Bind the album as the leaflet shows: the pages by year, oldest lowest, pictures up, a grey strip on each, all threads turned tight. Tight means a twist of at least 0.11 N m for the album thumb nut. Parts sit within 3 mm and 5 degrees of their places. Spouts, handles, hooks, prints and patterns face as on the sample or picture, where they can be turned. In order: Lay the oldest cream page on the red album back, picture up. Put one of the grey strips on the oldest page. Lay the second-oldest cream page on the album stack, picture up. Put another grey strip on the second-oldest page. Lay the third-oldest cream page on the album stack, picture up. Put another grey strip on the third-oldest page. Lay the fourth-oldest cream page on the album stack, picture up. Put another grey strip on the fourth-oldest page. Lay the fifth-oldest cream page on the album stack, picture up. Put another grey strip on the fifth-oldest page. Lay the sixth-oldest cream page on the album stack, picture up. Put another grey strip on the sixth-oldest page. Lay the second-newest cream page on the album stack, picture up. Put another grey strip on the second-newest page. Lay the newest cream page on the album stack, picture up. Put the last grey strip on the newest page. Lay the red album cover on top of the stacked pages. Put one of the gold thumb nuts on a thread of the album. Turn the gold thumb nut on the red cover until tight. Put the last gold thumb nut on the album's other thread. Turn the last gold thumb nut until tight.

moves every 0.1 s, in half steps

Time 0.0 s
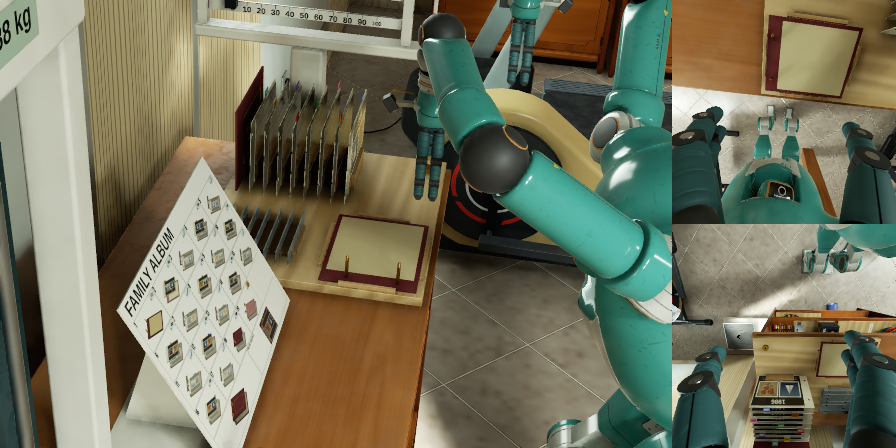C532 R593698721500600500491500400126t500425646i512574647m488574647e656667749 L549717646500600500508500600126t500575645i512426647m488426647e564672575

Rt500501500i500499500m500499500
R500500500500498500500t500509500i500491500m500491500
R500500500500496500500t500512500i500488500m500488500
R500500500500496500500t500511499i500489499m500489499
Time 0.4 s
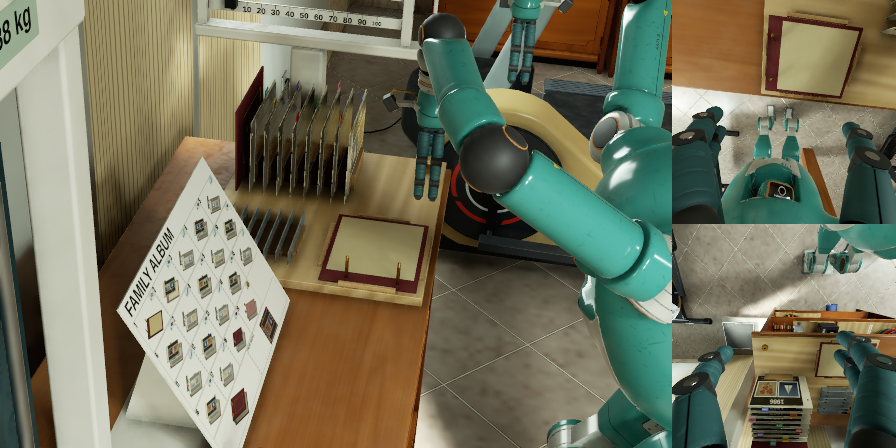C532 R593698721500600500493500400111t500435646i512563647m488563647e656667749 L549717646500600500508500600126t500575645i512426647m488426647e564672575

Rt500508499i500490499m500490499
Rt500506500i500489500m500489500
Rt500506500i500488500m500488500
Rt500506500i500488500m500488500
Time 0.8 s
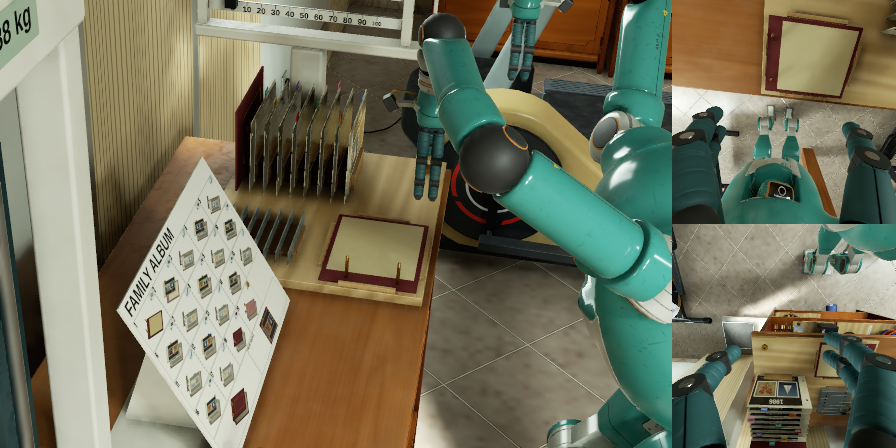C532 R593698721500600500493500400090t500444646i512550647m488550647e656667749 L549717646500600500508500600126t500575645i512426647m488426647e564672575

Rt500507500i500488500m500488500
Rt500508500i500488500m500488500
R502490499t500509500i500488500m500488500e513480485 L502488499e487514501
R504472498t500509500i500488500m500488500e526452471 L502470499501500502500e476520506
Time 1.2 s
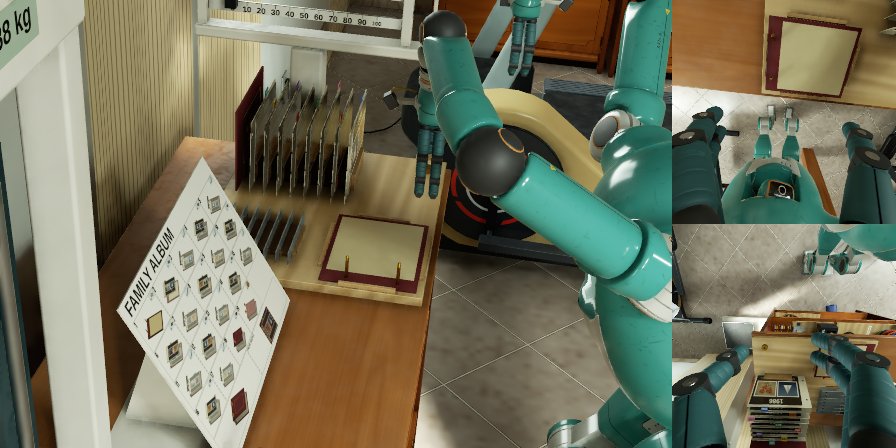C532 R593696721500600500493500400066t500453646i512536647m488536647e657666748 L549715646500600500508500600126t500575645i512426647m488426647e563673575

R502460499501500502500t500509500i500488500m500488500e532434464 L502460499e478512510
R499466498t500509500i500488500m500488500e526434464 L500464500e485506511
R496480500t500511500i500488500m500488500e514454476 L498480501e486516513
R496496500499500498500t500512500i500488500m500488500e500482491 L496500502499500498500e487524510
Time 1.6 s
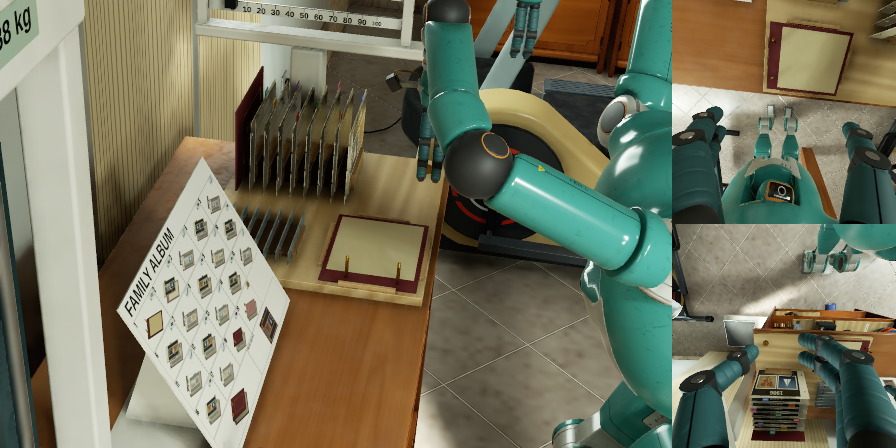C532 R593690721500600500493500400040t500465646i512522647m488522647e662653741 L549708646499600500508500600126t500575645i512426647m488426647e559676577

Rt500512500i500488500m500488500 Le493518503
Rt500512500i500495500m500495500
Rt500513500i500495500m500495500
Rt500513500
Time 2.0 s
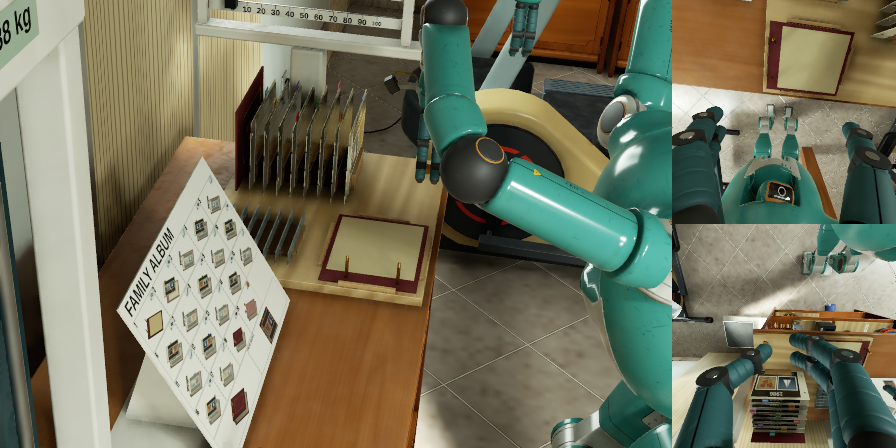C532 R593690721500600500493500400016t500480646i512513647m488513647e661653741 L549709646500600500508500600126t500575645i512426647m488426647e558678578

Rt500502499i500496499m500496499
Rt500501499i500496499m500496499
Rt500501499
hold
hold
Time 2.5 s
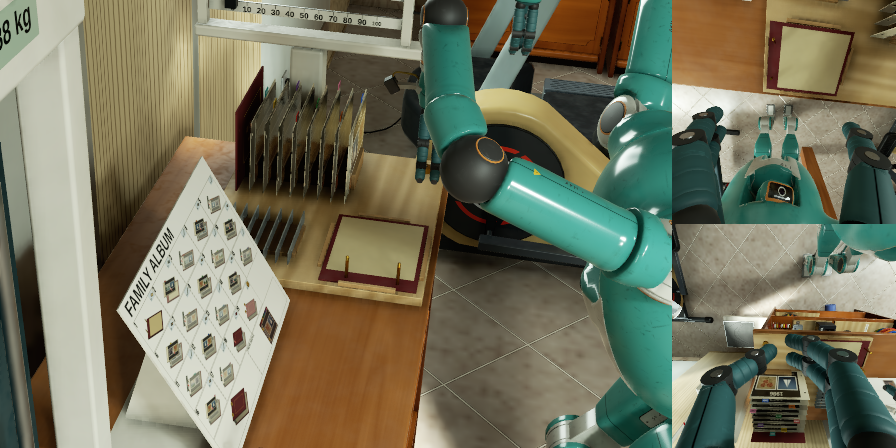C532 R593690721500600500493500400007t500485645i512509646m488509646e661653741 L549709646500600500508500600126t500575645i512426647m488426647e558678578

hold
Rt500503499i500498499m500498499 B502501503
Rt500500501i500503501m500503501 B512505514
Rt500501500i500501500m500501500 B527511531
Rt500506498i500497499m500497499 L489504496 B540517546
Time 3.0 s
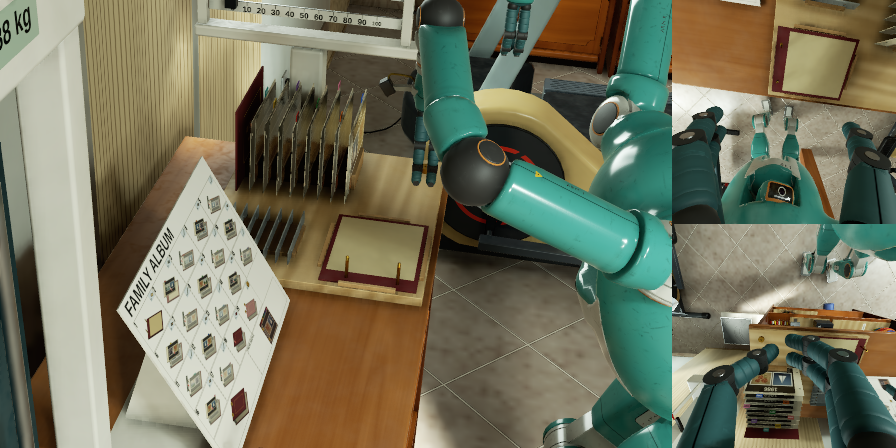C532 R585689716499600500498500400007t500486645i512510646m488510646e651653739 L545708640499600500504500600126t500575645i512426647m488426647e555678572

R485504496t500512495i500491496m500491496 B546521554
Rt500499501i500503501m500503501 B547522555
Rt500496503 B540519547
B528513534
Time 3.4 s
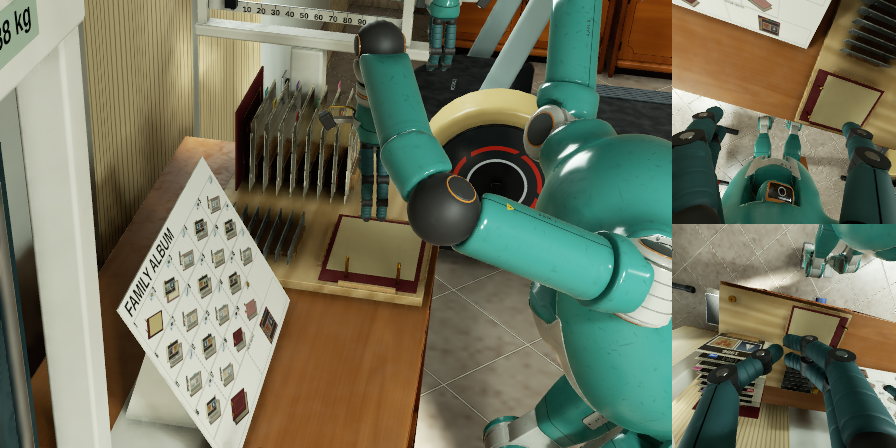C532 R550690695500600500514500401003t500489644i512509646m488509646e614653729 L522709613500600500488500599126t500575645i512426647m488426647e546678548

B513505516
Ri500501500m500501500
hold
hold
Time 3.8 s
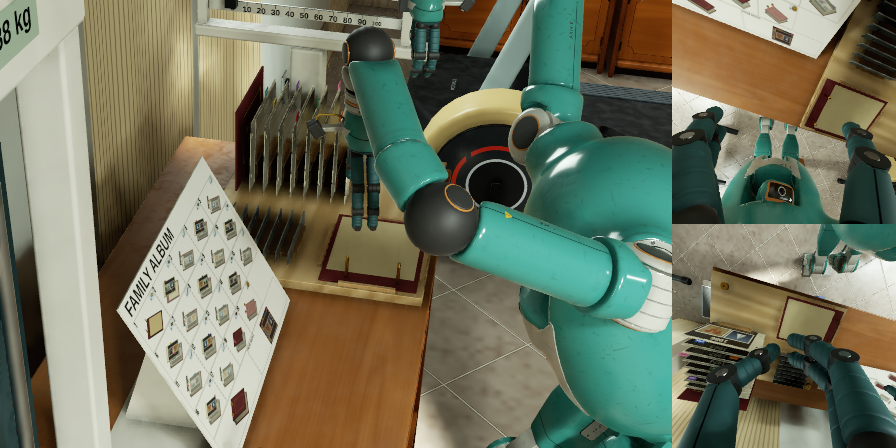C532 R546690692500600500516500401008t500487646i512512646m488512646e608653727 L520709609500600500485500599126t500575645i512426647m488426647e545678544

hold
hold
hold
hold
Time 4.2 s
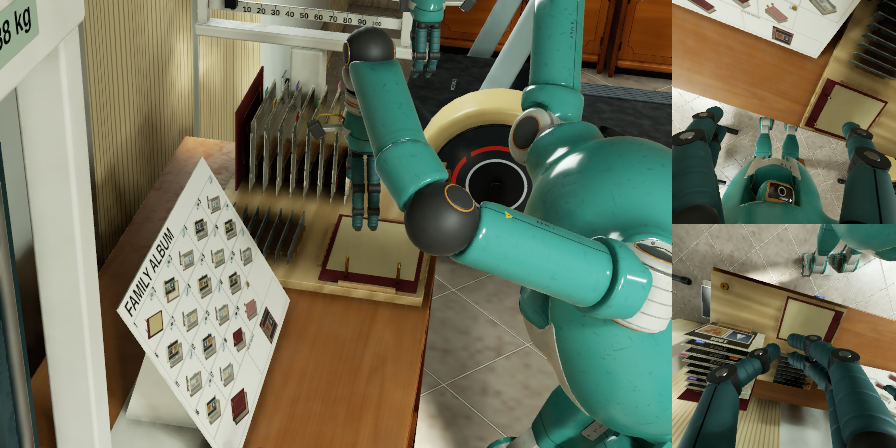C532 R546690691500600500516500401008t500487646i512512646m488512646e608653727 L520709609500600500485500599126t500575645i512426647m488426647e545678544

hold
hold
hold
Lt500503499i500497499m500497499
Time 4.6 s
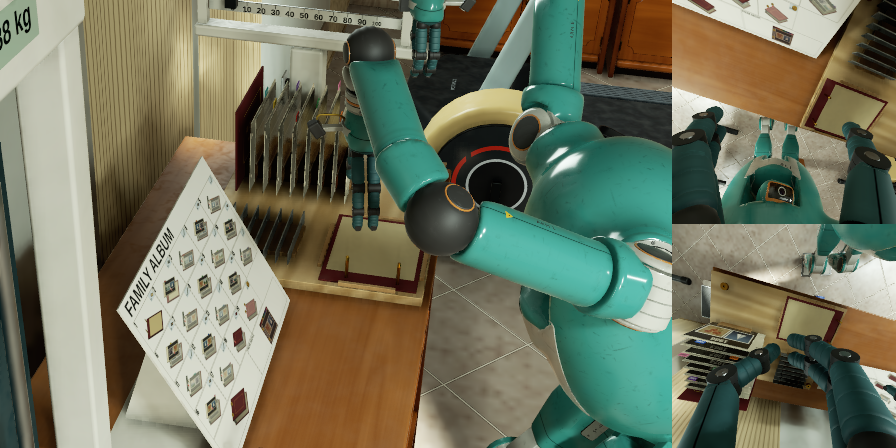C532 R546690691500600500516500401008t500487646i512512646m488512646e608653727 L520709609500600500485500599126t500575645i512426647m488426647e545678544

Lt500512493i500488494m500488494
Lt500520486i500479487m500479487
Lt500523482i500476484m500476484
Lt500517486i500482487m500482487
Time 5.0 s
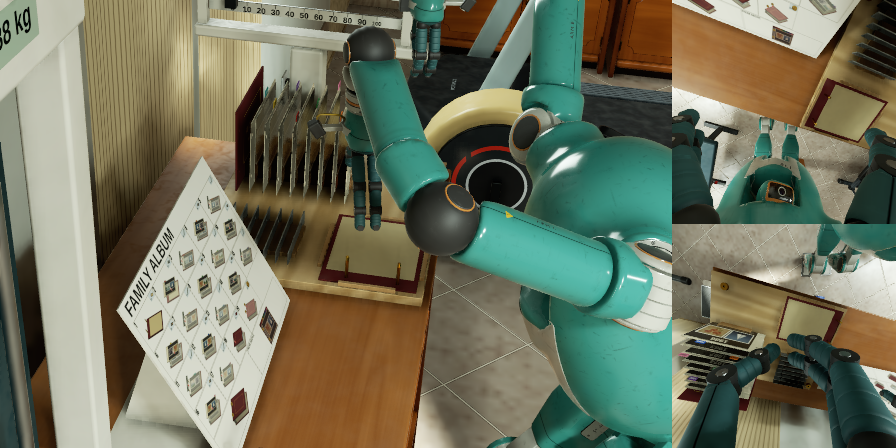C532 R546690691500600500516500401008t500487646i512512646m488512646e608653727 L520709609500600500485500599126t500597631i512404634m488404634e545678544

Lt500508492
Lt500503497
hold
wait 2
R498502496496500500500
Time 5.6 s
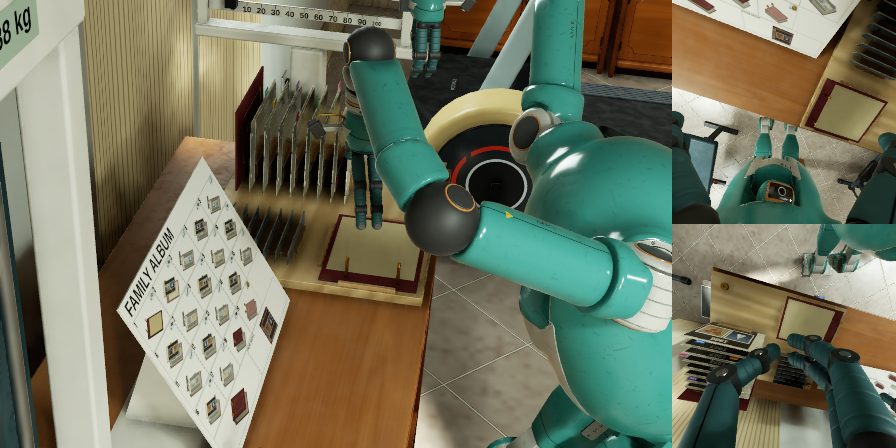C532 R546690691500600500516500401008t500487646i512512646m488512646e608653727 L520709609500600500485500599126t500602625i512398629m488398629e545678544

R499504492491500500500
R498506490486500498500e501504506
R497508484481500497500e502504505
R495510480477500497500e500508509
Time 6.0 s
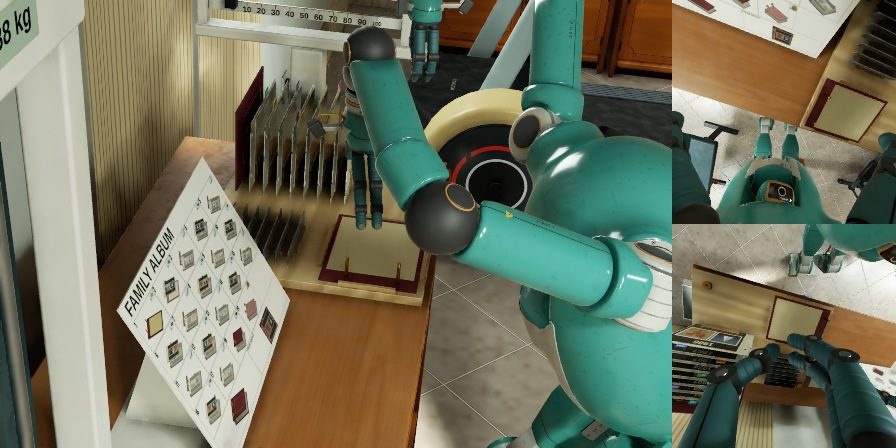C532 R545692688501599488516488402008t500487646i512512646m488512646e608654728 L520709609500600500485500599126t500602625i512398629m488398629e545678544

R493510475470500496500e498514514
R491506471463500497500e498516516
R490502467459502496500e497516519
R486498464455504496500e496518521
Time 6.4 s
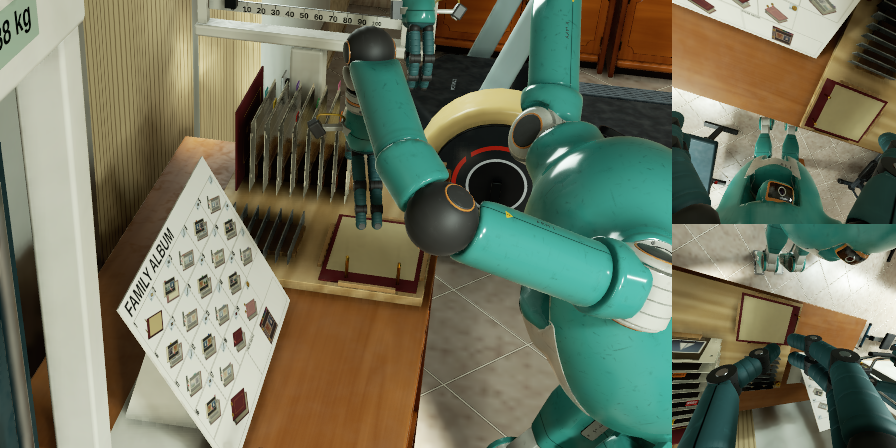C532 R543693681503592461514461409008t500487646i512512646m488512646e608657732 L520709609500600500485500599126t500602625i512398629m488398629e545678544

R481494462452508495500e495520522
R476488460447510495500e495524522
R470480463443512495500e494526525
R462472469440516494500e494528525
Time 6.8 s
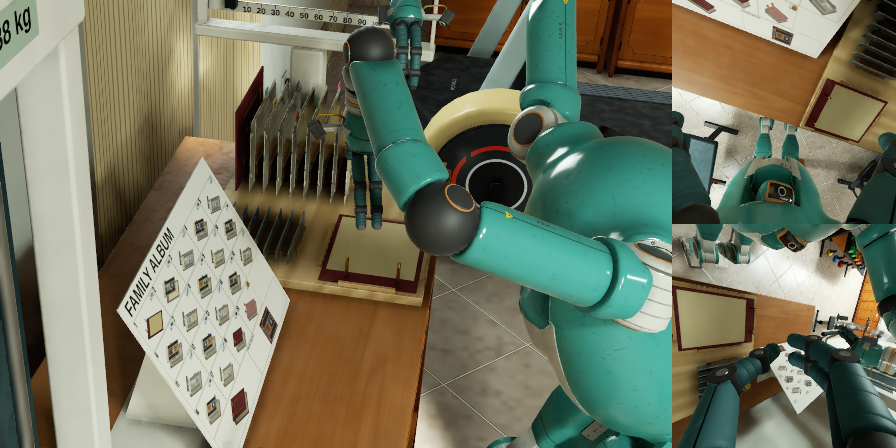C532 R537689672501569427506427432008t500487646i512512646m488512646e606662737 L520709609500600500485500599126t500602625i512398629m488398629e545678544

R452464476436522494500e492530526
R441462487434526490500e490532526
R431460498435532487500
R413462511435538487500
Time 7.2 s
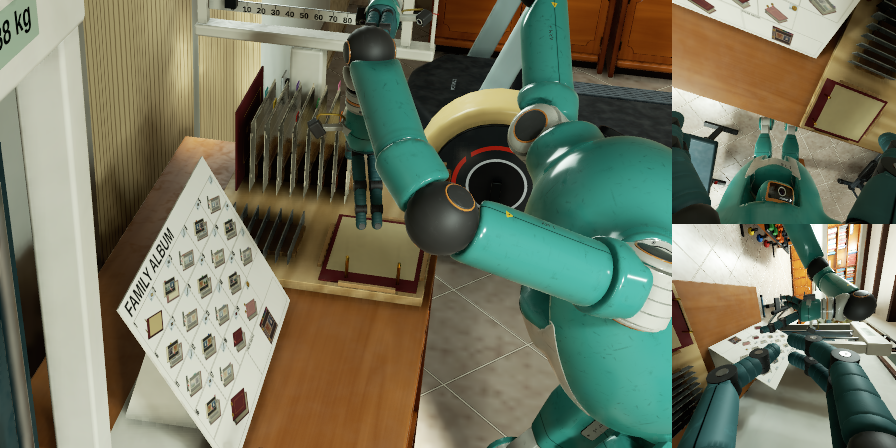C532 R523680669486527405489404474008t500487646i512512646m488512646e604668742 L520709609500600500485500599126t500602625i512398629m488398629e545678544

R401466523441544491500
R391476531451550493500
R394486537464552494500
R398498541475554494500
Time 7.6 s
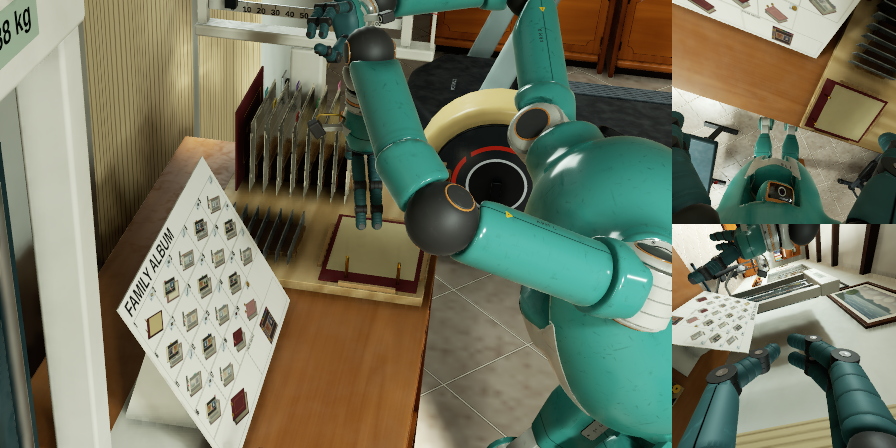C532 R499675677452498413482402512008t500487646i512512646m488512646e600674746 L520709609500600500485500599126t500602625i512398629m488398629e545678544

R407510546484554494500
R411522551489554490500
R416534557493552485500
R426546559498550481500
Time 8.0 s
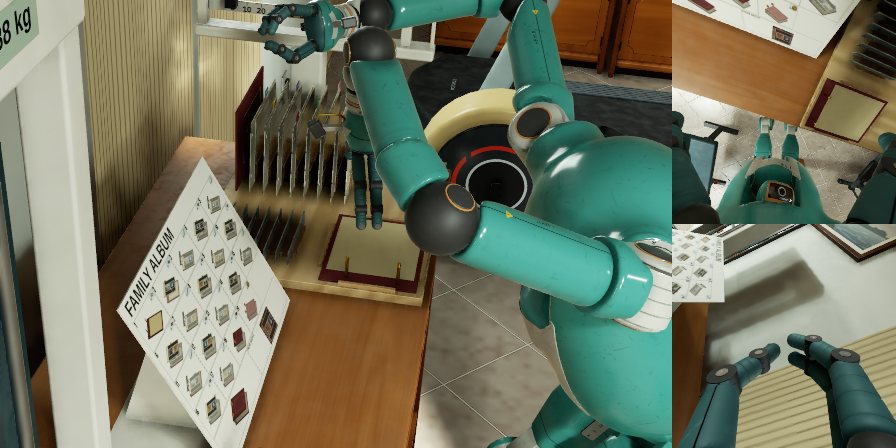C532 R479681690422498438481405527008t500487646i512512646m488512646e596678747 L520709609500600500485500599126t500602625i512398629m488398629e545678544

R439552560502550479500
R450554560506548475500
R460552557510544474500e486510502
R471548557512542473500e485514505
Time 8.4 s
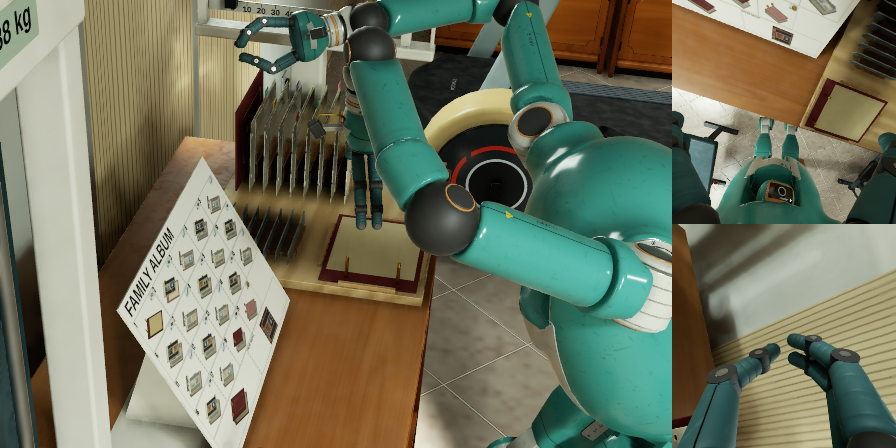C532 R470692702408514465475408530008t500487646i512512646m488512646e593681749 L520709609500600500485500599126t500602625i512398629m488398629e545678544

R482542552512538473500e485514505
R492540552514536472500e484510503
R502542548515532469500e483510501
R511538543516528467500e483510501
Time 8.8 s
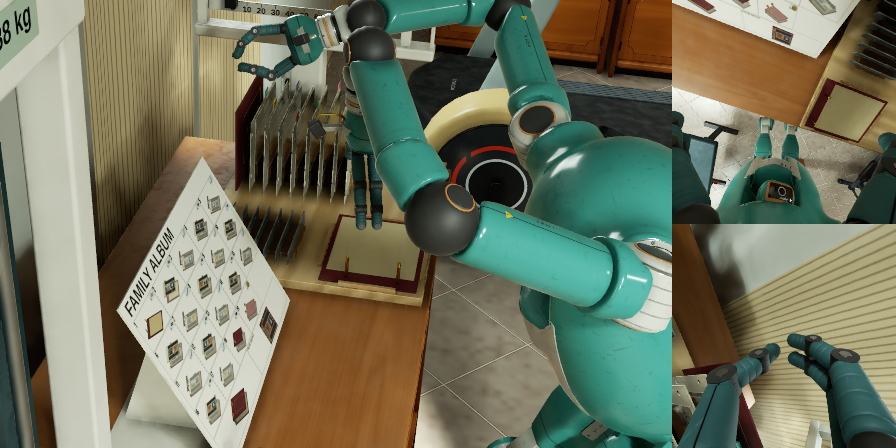C532 R468703715408539494461413528008t500487646i512512646m488512646e590683749 L520709609500600500485500599126t500602625i512398629m488398629e545678544

R518534540515526465500e478510501
R523528538513524466500e478510501
R525526537510520465500e476510500
R527526536510518463500e473512499
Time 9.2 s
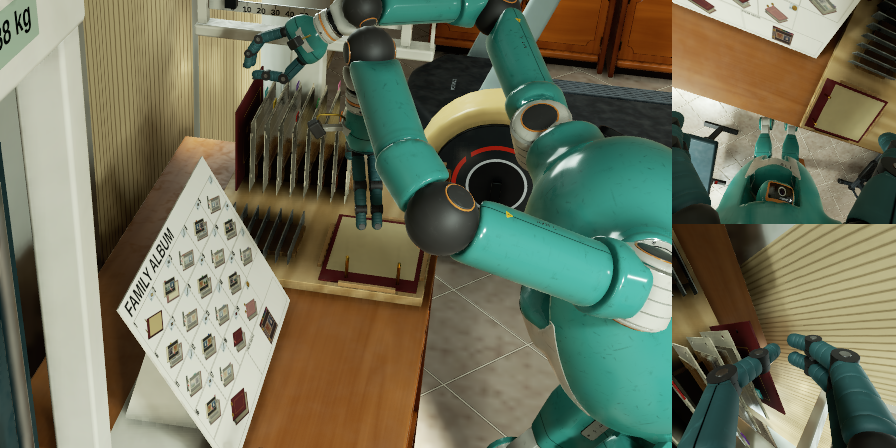C532 R474710723422562513443423529008t500487646i512512646m488512646e585685749 L520709609500600500485500599126t500602625i512398629m488398629e545678544

R526526534506514460500e468512497
R525532531502510455500
R522532525499504454500
R519532518497498455500
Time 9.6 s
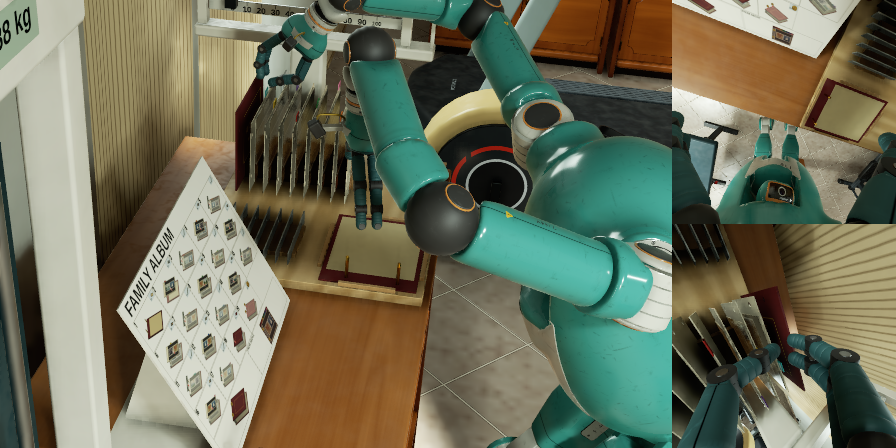C532 R480717729447583517423445532008t500487646i512512646m488512646e578688748 L520709609500600500485500599126t500602625i512398629m488398629e545678544

R516526511497496460500e460502485
R517520503496494462500e465494485
R519510498494490463500e466492482
R518506496494490468500e468492483
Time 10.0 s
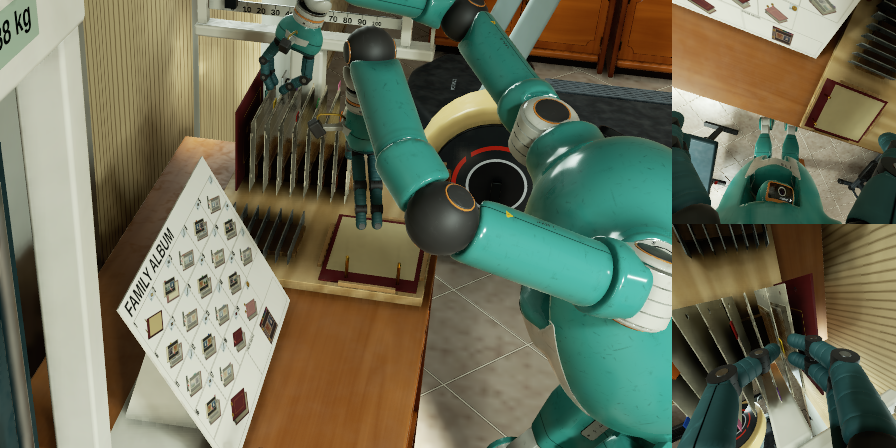C532 R485721729471595510409470529008t500487646i512512646m488512646e570687745 L520709609500600500485500599126t500602625i512398629m488398629e545678544

R517500494494490472500e473492484
R519492494496490476500e478490486
R518490492497490477500e480488485
R516488493495490480500e483486486
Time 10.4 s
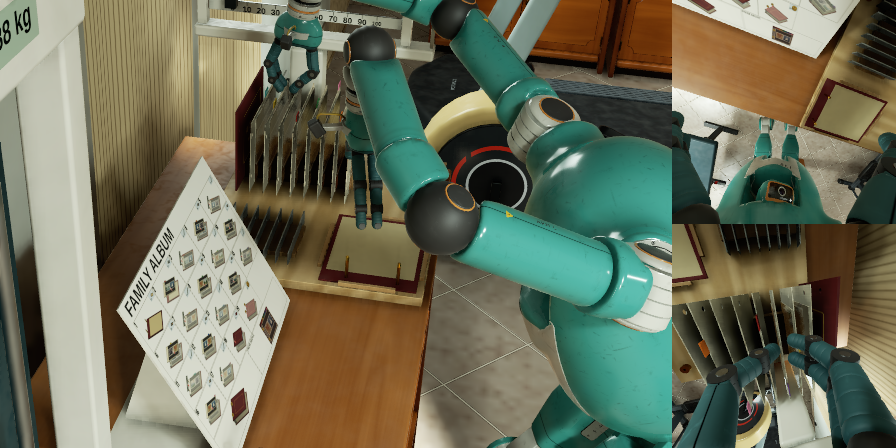C532 R489719728489599505403488522008t500487646i512512646m488512646e565685742 L520709609500600500485500599126t500602625i512398629m488398629e545678544

R515488493494490483500e485488487
R513488494496492486500
R511488495497494488500
R510490498498494490500
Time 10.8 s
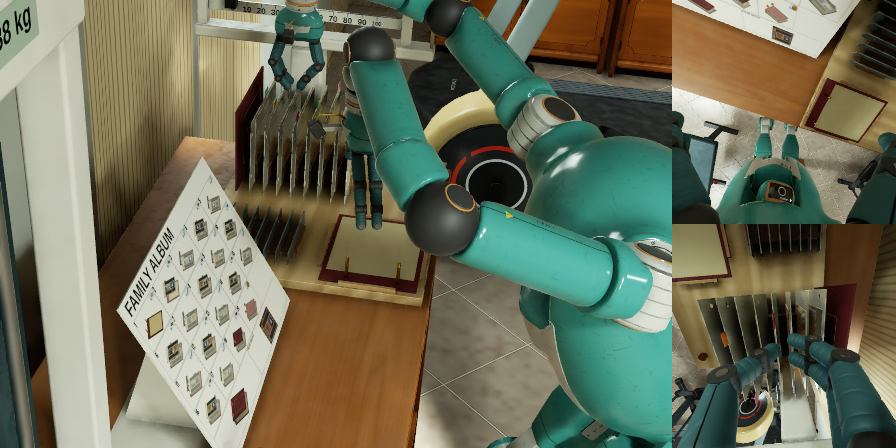C532 R492717726498600501401498517008t500487646i512512646m488512646e562683739 L520709609500600500485500599126t500602625i512398629m488398629e545678544

R505492498498496495500
R504494498498498496500
hold
hold
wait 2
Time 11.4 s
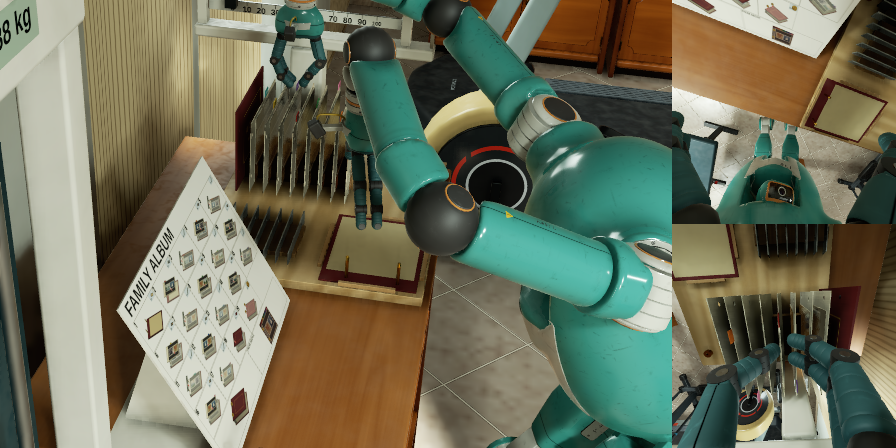C532 R493716726501600500401501515008t500487646i512512646m488512646e561683739 L520709609500600500485500599126t500602625i512398629m488398629e545678544

L502502505502500499500
L506504513505500498500
L512506521509502496500e500500500
L517508532512502492500e501498502
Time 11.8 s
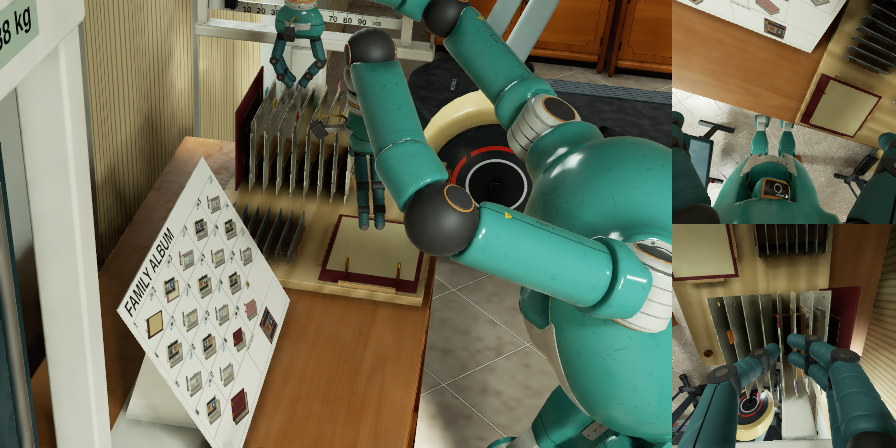C532 R493716726501600500401501515008t500487646i512512646m488512646e561683739 L522710612502600505486496599126t500602625i512398629m488398629e545678544

L522508540517500490500e499500503
L529508551521500488500e496508502
L536508556524500485500e496508502
L542504564527498481500e497506503
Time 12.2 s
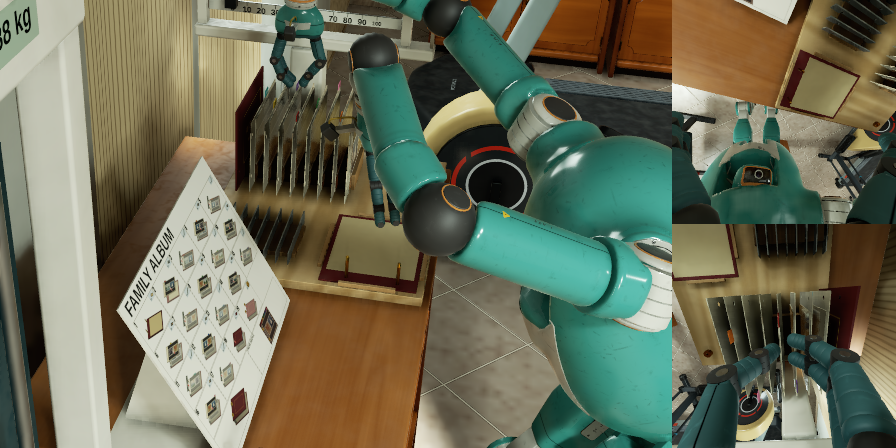C532 R493716726501600500401501515008t500487646i512512646m488512646e561683739 L528711623510598518485483597126t500602625i512398629m488398629e544679545

L549502570530496478500e497506503
L555496574532496475500e495510504
L559490579534494469500e496510502
L562482580535490465500e497506503
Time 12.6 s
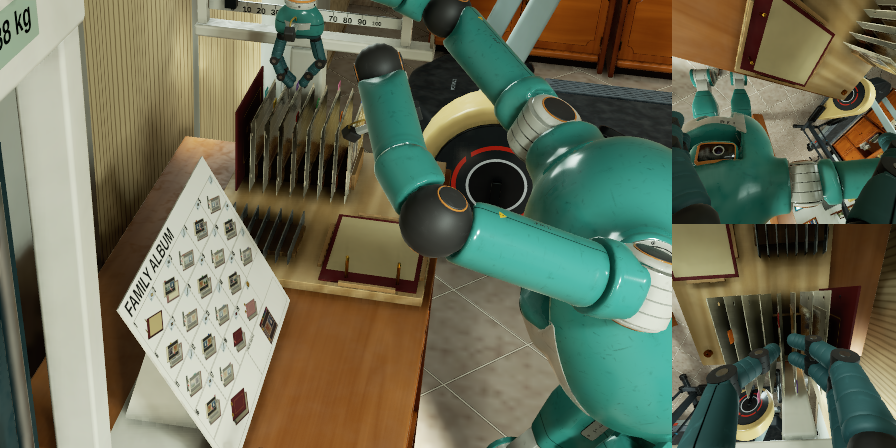C532 R493716726501600500401501515008t500487646i512512646m488512646e561683739 L542710642529585544474462589126t500602625i512398629m488398629e544680547

L562472580535486460500e497506503
L561464578535482456500e495510504
L556456576535478451500e494514505
L549450575533476446500e494516505
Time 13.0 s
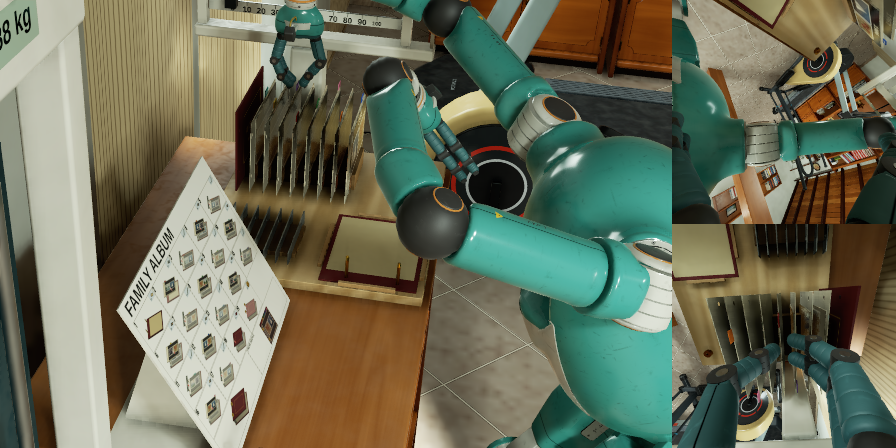C532 R493716726501600500401501515008t500487646i512512646m488512646e561683739 L553703657543562565452454575126t500602625i512398629m488398629e543682548

Re502494499 L538446571529472443500e494514507
L525446566525470438500e494514507
L511448559522466437500e494514507
L492456556519462435500e495512509
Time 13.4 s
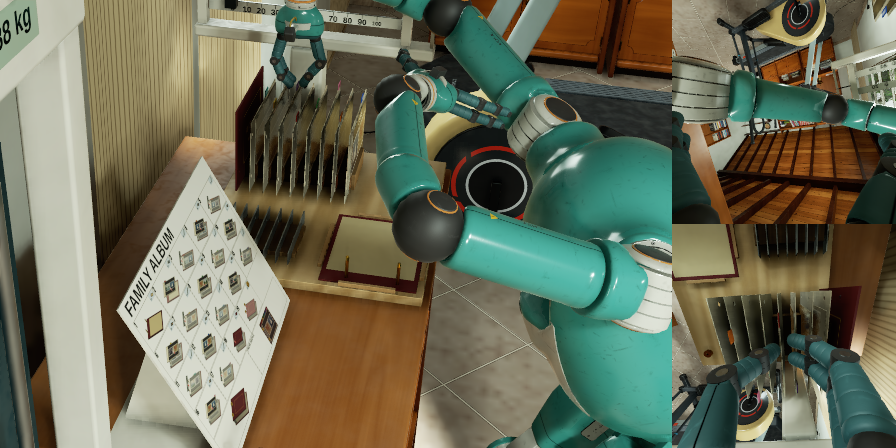C532 R493716726501600500401501515008t500487646i512512646m488512646e561682738 L559689674544523587416475549126t500602625i512398629m488398629e542684550

L478462549514460433500
L465476544507458433500
L451490537505456432500
L441502531501454434500
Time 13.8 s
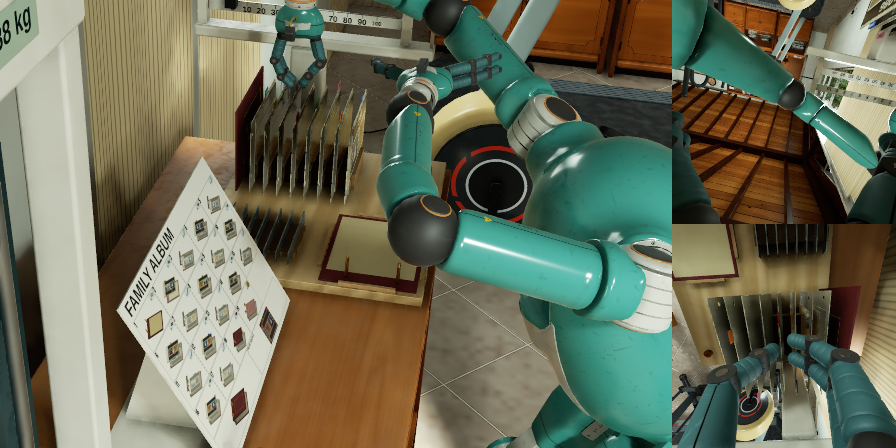C532 R493716726501600500401501515008t500487646i512512646m488512646e561682739 L549684684519501598404520518126t500602625i512398629m488398629e541687552

L437516521499454435500
L436528513495454434500e494514507
L436540504493454435500
L441546496491456436500
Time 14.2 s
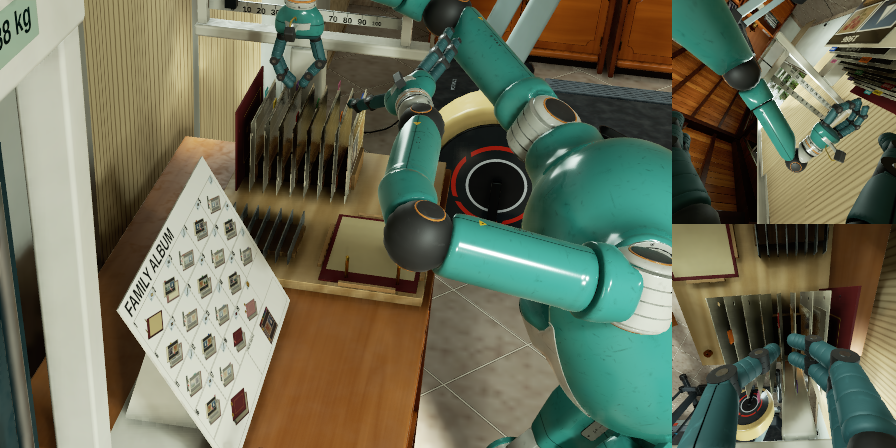C532 R493716726501600500401501515008t500487646i512512646m488512646e561683738 L535691686485504599425564486126t500602625i512398629m488398629e539690553

L449550488490456439500e494522507
L457554482489458441500e493528510
L466556478488462444500e494524507
L473558475487464447500e495522509
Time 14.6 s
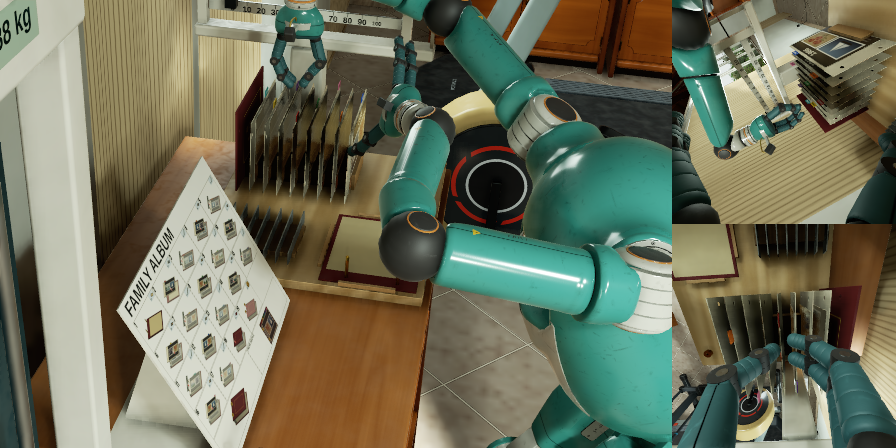C532 R493716726501600500401501515008t500487646i512512646m488512646e561682739 L526702682464521591461585465126t500602625i512398629m488398629e538696555

L485552472487468451500e496520506
L493550470486472454500e497520508
L498546470486474458500e497518508
L504542470486478464500e498518510
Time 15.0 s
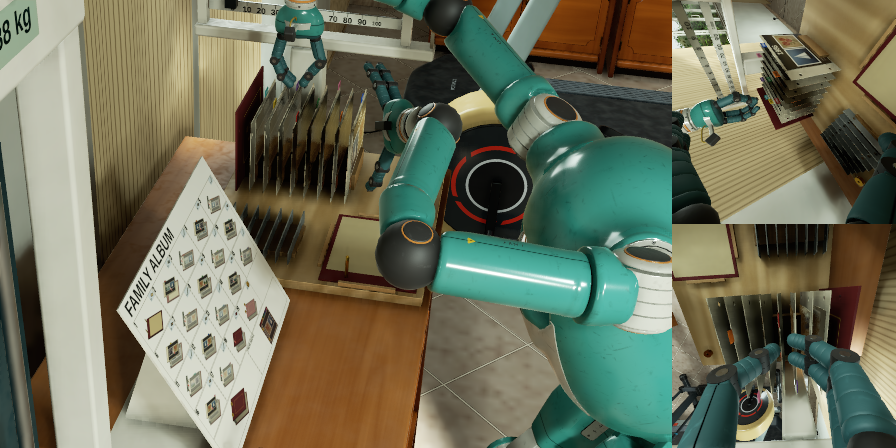C532 R493716726501600500401501515008t500487646i512512646m488512646e561682739 L525715674456546577505587452126t500602625i512398629m488398629e537700557

L509536472488482468500e498516505
L510532474490484472500e499514507
L510526478490486478500e499512507
L509520481490490483500e499508503
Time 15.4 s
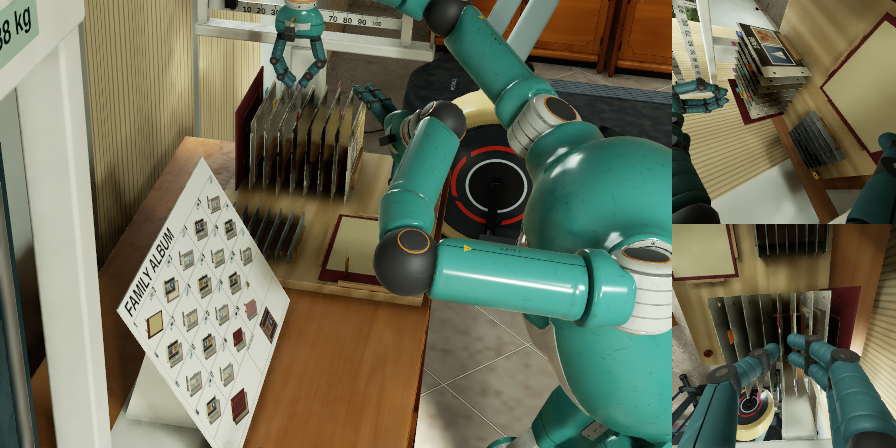C532 R493716726501600500401501515008t500487646i512512646m488512646e561682739 L527721669458558569526581447126t500602625i512398629m488398629e537704557

L509516485492494486500e500506504
L507512490496496491500
L503504497498498495500
L501500497
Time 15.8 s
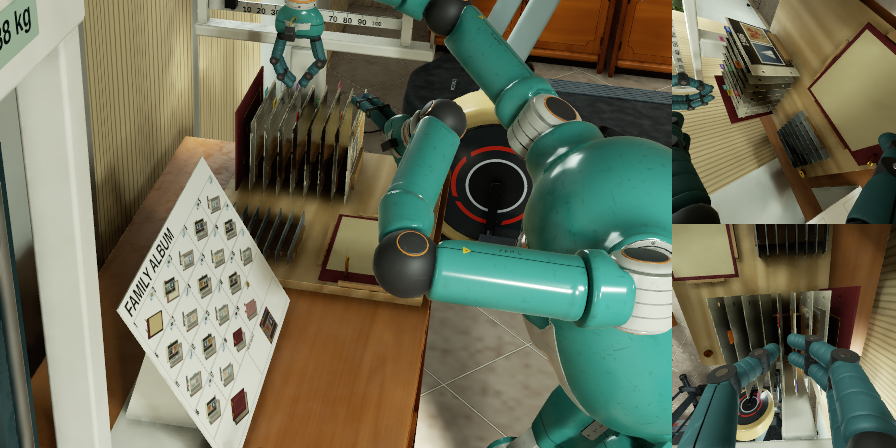C532 R493716726501600500401501515008t500487646i512512646m488512646e561682739 L528724667460564565534577445126t500602625i512398629m488398629e537705558

hold
hold
R500514500 L498518501t500498501i500502501m500502501
R500526500 L498534501t500490509i500511507m500511507
